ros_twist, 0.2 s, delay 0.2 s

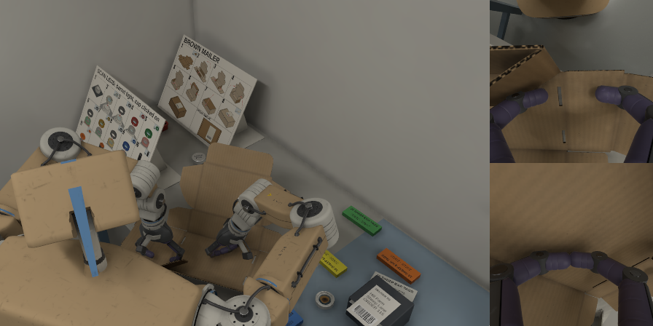R 441 -67 803, 1 41 -91, -75 60 27, 0, tips 0 -8 125, 0 5 128. L 361 68 822, 0 -5 -100, 2 100 -5, 48, tips 0 33 130, 0 -32 130. Base. Camera -470 -447 1983, 72 24 -65, 31 -95 0

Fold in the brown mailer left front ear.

right_twist: {linear: {x: 0.001, y: 0.002, z: 0.000}, angular: {x: 0.00, y: 0.00, z: 0.00}}
right_gripper: {position: 0.000}
right_thumb: {thumb_x: 0.000, thumb_y: 0.055, thumb_z: -0.030}
right_index: {index_x: 0.000, index_y: -0.075, index_z: -0.055}
left_twist: {linear: {x: 0.082, y: 0.149, z: 0.034}, angular: {x: 0.00, y: 0.00, z: 0.00}}
left_gripper: {position: 0.049}
left_thumb: {thumb_x: 0.000, thumb_y: 0.000, thumb_z: 0.000}
left_index: {index_x: 0.000, index_y: 0.000, index_z: 0.000}
cmd_vel: {linear: {x: 0.000, y: 0.000}, angular: {z: 0.00}}
